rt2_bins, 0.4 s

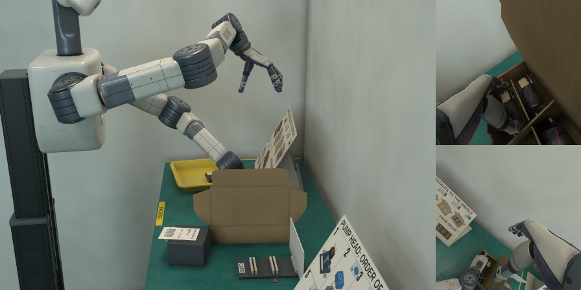R 624 23 472, 0 0 -100, 100 0 0, 96, tips 15 -12 123, 21 106 124, 4 106 125, -13 107 122, -28 104 102. L 634 -41 37, 4 -13 -99, -99 13 -6, 90, tips 15 5 124, 24 -100 126, 6 -100 126, -10 -43 56, -22 -42 51. Base. Camera 267 -1666 846, 12 94 -31, 99 -14 -2

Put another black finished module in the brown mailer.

0 128 128 128 128 128 128 0 128 128 128 128 128 128 128 128 128 128 128 128 128 128 128 128 128 150 128 128 128 15 128 128 128 128 128 127 128 128 128 128 128 128 128 128 128 128 128 128
